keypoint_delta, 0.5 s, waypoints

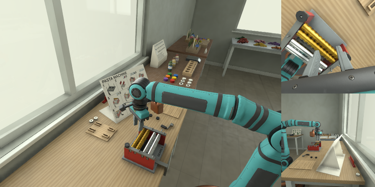R 20 584 624, 0 100 0, -54 0 84, 38. Base. Camera 740, 3 53 85, 100 -6 0

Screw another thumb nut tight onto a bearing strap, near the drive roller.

R570530609529500533471500471
